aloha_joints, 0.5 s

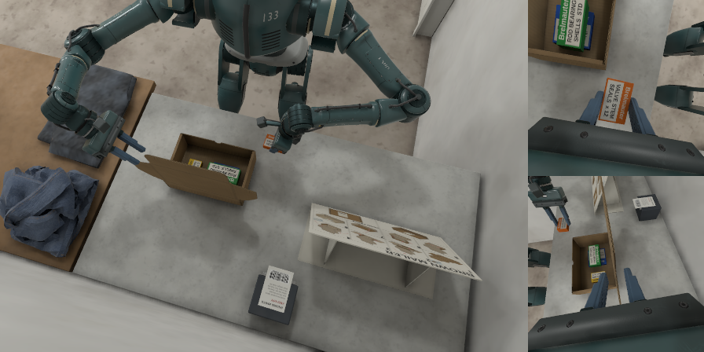R joints 75 49 -51 84 108 -87 -57, 533 -208 1084, 11 66 -74, 99 -3 13, 29. L joints 72 55 -79 127 87 -77 -25, 343 129 916, -4 -31 -95, -99 10 0, 44. Torso joints 382. Base. Camera 809 218 1951, -32 -9 -94, -23 97 -2
[1.259, 0.954, -1.379, 2.225, 1.524, -1.344, -0.432, 0.40, 1.306, 0.863, -0.889, 1.460, 1.890, -1.526, -0.993, 0.26, 0.382, 0.000, 0.000, 0.000]

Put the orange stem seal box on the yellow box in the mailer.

[1.319, 0.588, -1.382, 2.105, 1.294, -1.426, 0.412, 0.37, 1.306, 0.864, -0.889, 1.460, 1.890, -1.526, -0.993, 0.26, 0.382, 0.000, 0.000, 0.000]
